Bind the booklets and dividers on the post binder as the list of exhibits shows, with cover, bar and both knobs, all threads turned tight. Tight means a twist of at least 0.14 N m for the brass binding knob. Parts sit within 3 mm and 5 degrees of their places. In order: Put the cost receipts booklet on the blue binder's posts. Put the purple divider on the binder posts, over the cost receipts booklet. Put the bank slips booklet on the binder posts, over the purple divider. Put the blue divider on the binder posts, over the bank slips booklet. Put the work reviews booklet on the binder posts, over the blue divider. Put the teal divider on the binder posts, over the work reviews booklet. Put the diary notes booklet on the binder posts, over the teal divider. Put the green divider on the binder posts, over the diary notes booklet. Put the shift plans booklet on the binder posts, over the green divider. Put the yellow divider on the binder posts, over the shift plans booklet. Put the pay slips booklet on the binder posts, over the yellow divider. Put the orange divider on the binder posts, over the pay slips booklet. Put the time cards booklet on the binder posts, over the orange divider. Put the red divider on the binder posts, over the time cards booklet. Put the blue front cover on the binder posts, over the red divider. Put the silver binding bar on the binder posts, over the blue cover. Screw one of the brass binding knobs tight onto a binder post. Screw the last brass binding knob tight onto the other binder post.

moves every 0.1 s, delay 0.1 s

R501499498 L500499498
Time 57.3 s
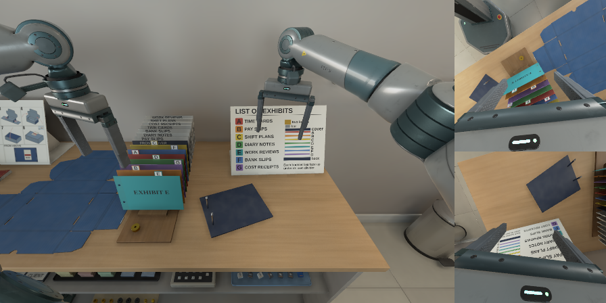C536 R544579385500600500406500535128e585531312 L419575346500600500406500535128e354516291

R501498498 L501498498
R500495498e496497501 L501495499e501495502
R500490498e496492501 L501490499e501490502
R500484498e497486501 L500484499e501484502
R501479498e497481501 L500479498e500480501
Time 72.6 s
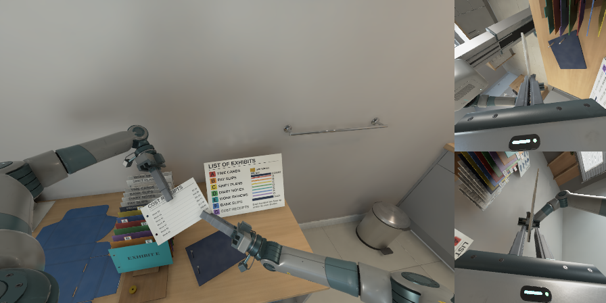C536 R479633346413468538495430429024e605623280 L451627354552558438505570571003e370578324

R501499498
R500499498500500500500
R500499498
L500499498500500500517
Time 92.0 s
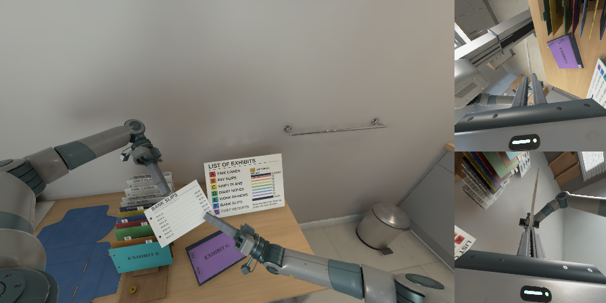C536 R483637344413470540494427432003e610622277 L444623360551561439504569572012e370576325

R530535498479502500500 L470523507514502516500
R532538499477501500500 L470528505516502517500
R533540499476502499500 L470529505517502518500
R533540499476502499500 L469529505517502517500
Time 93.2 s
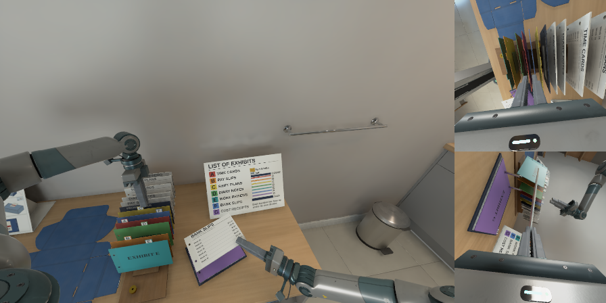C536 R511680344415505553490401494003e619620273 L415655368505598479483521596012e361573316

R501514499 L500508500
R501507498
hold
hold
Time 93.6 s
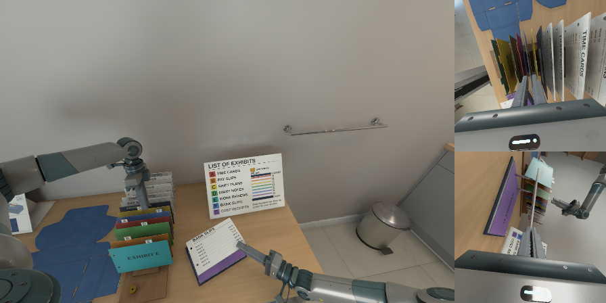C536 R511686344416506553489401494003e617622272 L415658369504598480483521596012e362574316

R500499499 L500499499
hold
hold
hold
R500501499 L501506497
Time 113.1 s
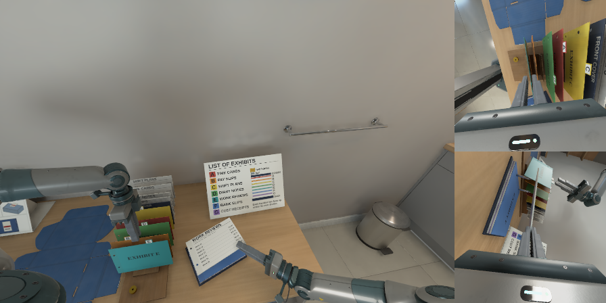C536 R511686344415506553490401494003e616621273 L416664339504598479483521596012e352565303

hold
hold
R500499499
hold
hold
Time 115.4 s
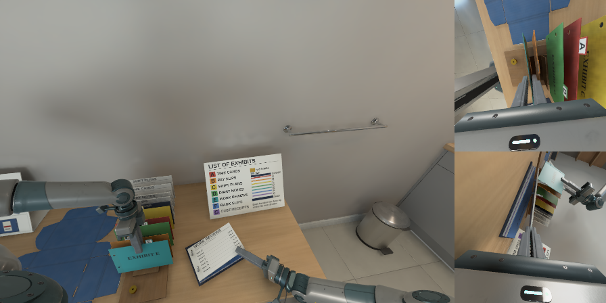C536 R510696344416510553481402489003e611626273 L416680336503598479483521596012e354572305

R501499498500500500510 L500499499501500500488
R501499498500500501509
hold
hold
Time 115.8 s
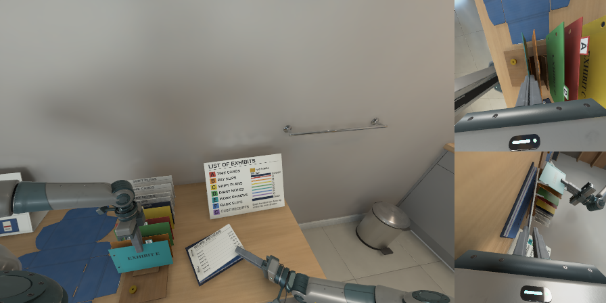C536 R510696344416510553481402489012e611626273 L416680336503598480483520596001e354572305

R501499499500500500500 L501497499
R503502500497501499500 L500488501
R505505500493501499500 L500476503
R508508500490501499500 L499459507
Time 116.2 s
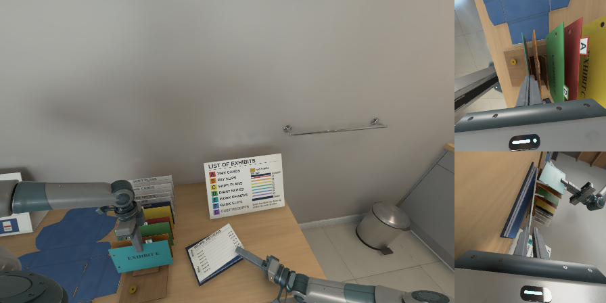C536 R511697344416512554481402491012e612625272 L416678336503598480483520596001e354571304

R509509500488501499500 L500447509
R510510501487501498500 L499437511
R512511500487501498500 L499434511
R522508502490501499500 L501433512499500499500
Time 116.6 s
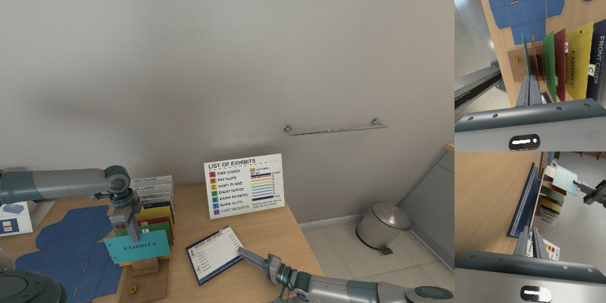C536 R514700345417521552479402505012e614622275 L416660340503598480483520597001e351563302

R534504502493501499512 L505436512497500497500
R543498503498501500500 L516449512492499493500
R542489503503500500500 L527464511488499488500
R520474500510499502500 L536478510484498485500e516517527
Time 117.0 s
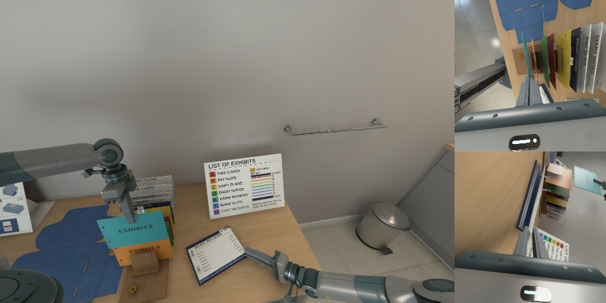C536 R527701346418525552479403512012e619617275 L419639345510596474484528595001e352562304

R492457499517498503500e511496494 L539484510484498483500e519520529
R471446496522497504500e506502493 L539487510484498483500e521521528
R463441495524497504500e502504494 L539487509484499483500e521523528
R463441494524497504500 L539487509484499483500
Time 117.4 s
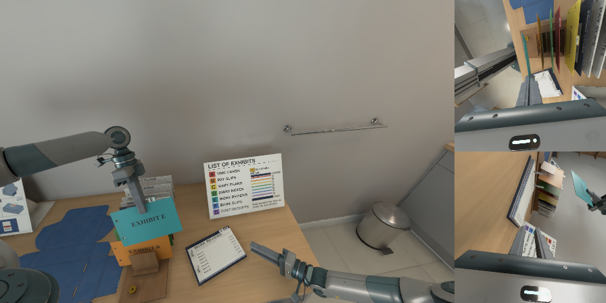C536 R522687346416512553481402493024e622616272 L431634348527587458489546588001e358568312

R463441494524497504500 L539487509484498483500
R463441494524497504500 L538487509485498483500
R462441493524497504500 L535487509486498484500
R462440493524497504500 L528489507488499487500
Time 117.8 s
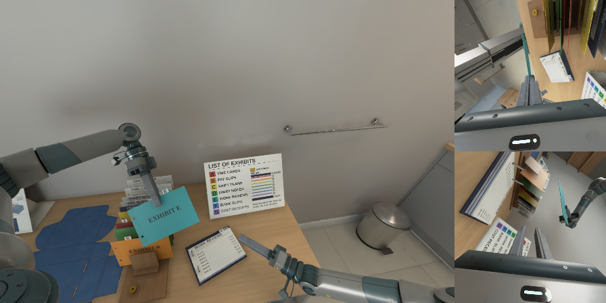C536 R509667344414494551486407466024e621618271 L444630352544570444499563578001e366575321

R463441492524497504500 L520491505491499491500
R465443492523497504500e484501513 L512495502
R466447492521497504500
R473456493518497503500
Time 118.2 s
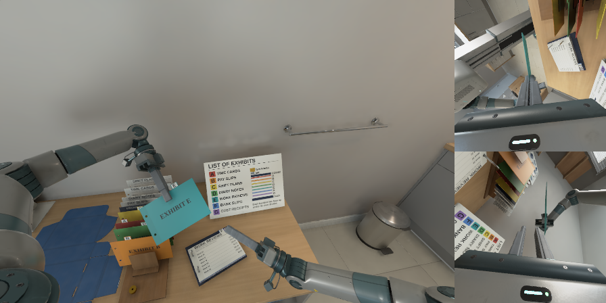C536 R497648342413477544491420441024e617619274 L450628354551559438505570571001e370579324

R480467494513498503500 L501499498
R490481497508499502500
R495491498
hold
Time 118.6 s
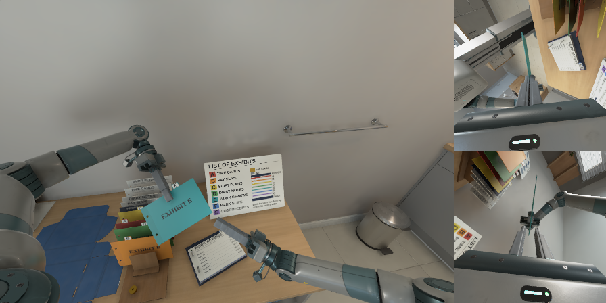C536 R490638341413468538495429429024e614620277 L451628354551559438505570571001e370579324

L501498498500500499500
R501499498
hold
R500499499
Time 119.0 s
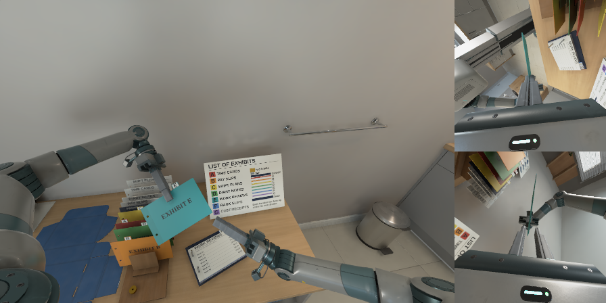C536 R490637341413468538495429429024e614620277 L451628354552559438505570571001e370579324

R494498502
R487496505
R479493508500501500500
R476491509
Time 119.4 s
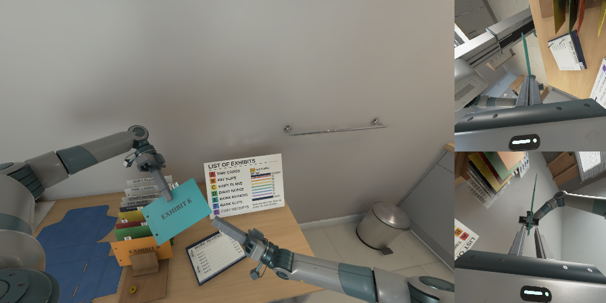C536 R487637342413468538495430429024e611621278 L451628354552559438505570571001e370579324

R476491509
R481492507
R489494504
R496497501
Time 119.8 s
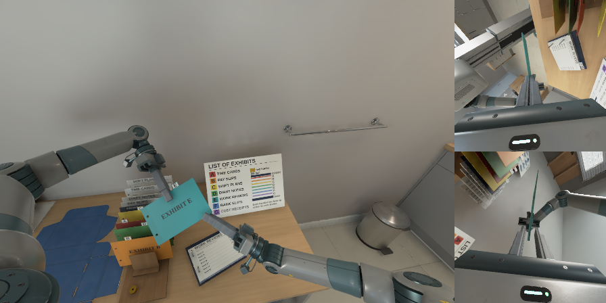C536 R479634345413468539494429429024e606622281 L451628354552559438505570571001e370579324

hold
R500499498500500500476
hold
hold
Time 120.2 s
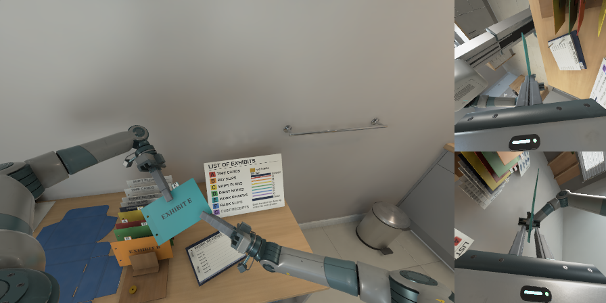C536 R478634346413468539494429429001e605622281 L451628354552559438505570571001e370579324

R501499499
R501499499 L500499499500500500519
hold
hold
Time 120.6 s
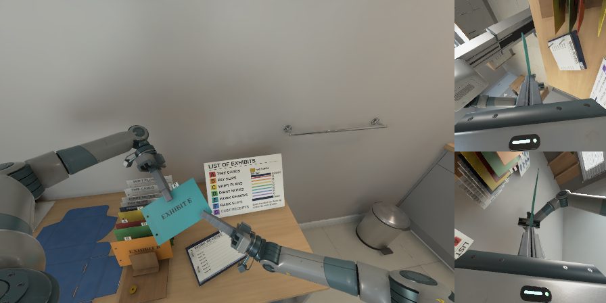C536 R479634346413468539494429429001e605622281 L451628354552558438505570571020e370579324

L501499498
R502499498 L500497500
R508501495 L492489509
R516505492499500500500 L483481520501500501493
R522514493494500500500 L473484527504500505500
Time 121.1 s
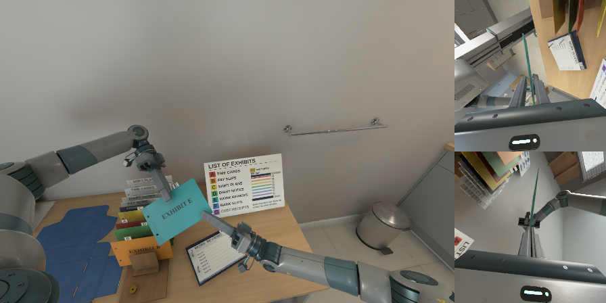C536 R480634345413468539494429429001e607622280 L449626356552558438506571571016e371579325

R525523496488501500500 L468496529508501509500
R527530498483501500500 L464510529512501513500
R530535499479502500500e518496490 L462519528515502515500
R532538499477501499500 L460524528516502517500
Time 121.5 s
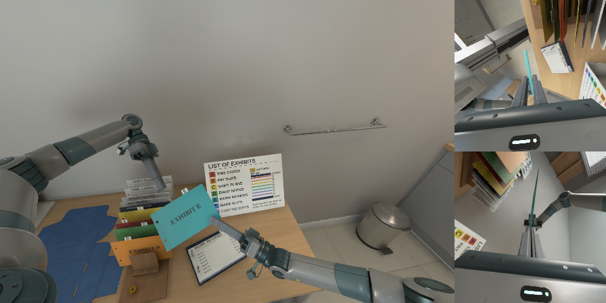C536 R488643344414475544493420441001e613621275 L438626366545569443499564577013e371576327

R533539499476502499500 L460525529517502518500
R533539499477501499500 L460525529517502518500
R533540499477502499500 L460525529517502518500e498493499
R533541499477502499500 L459524529517502518500
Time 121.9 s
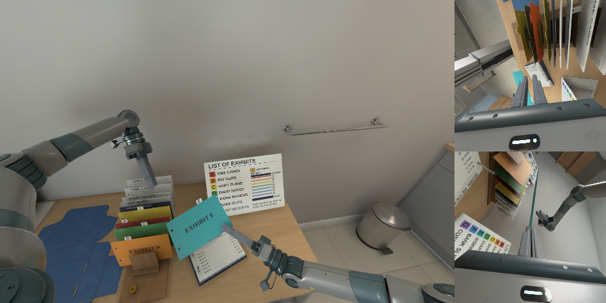C536 R501658344414491551491405469001e620618272 L422636378526587459489545589013e371574327

R531544498477502499500 L460525530517502518500
R526548498482501499500 L464531529516501516500
R518551498487501500500 L469538527514501514500
R509546499493500500500 L479538521509501509500
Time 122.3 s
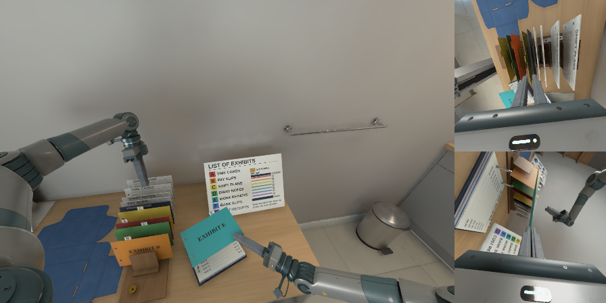C536 R509672345415503553490401490001e621617272 L410644387510596474484527595013e370574326

R504536499 L489532513505501505500
R501523499 L497519506
R501514498
R500507498 L500501499
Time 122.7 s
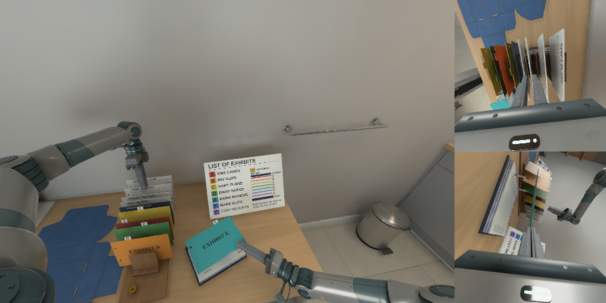C536 R511685344415506553490401494001e617621273 L406655392504598479483521596013e372577327

hold
R500500499
hold
hold
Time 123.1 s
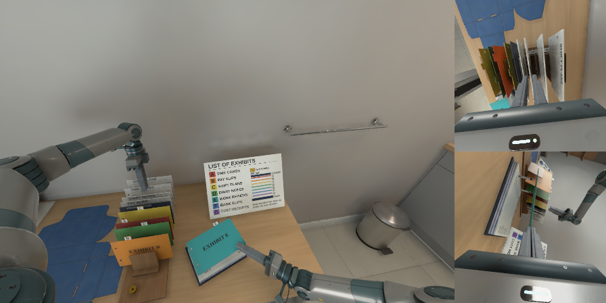C536 R511686344415506553490401494001e616621273 L406655392503598480483521596013e372577327

hold
L501498498
hold
hold
L501498498
R501499499
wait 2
R500501498 L501506497
